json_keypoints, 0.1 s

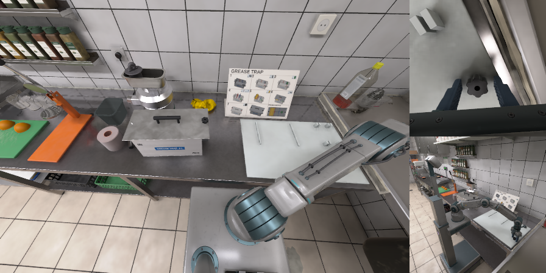R 361 -622 24, -1 0 -100, -39 -92 0, 54. Base. Head 3 54. Camera -4 153 706, 58 3 -81, 5 -100 0
{"arm": {"points": [361.3, -621.3, 143.5, 375.0, -587.7, 23.4, 346.4, -655.6, 23.7]}, "base": [0.0, 0.0, 0.000], "head": [0.051, 0.948]}

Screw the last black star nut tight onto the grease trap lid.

{"arm": {"points": [361.5, -621.3, 143.2, 367.4, -606.1, 23.1, 354.3, -637.2, 23.3]}}
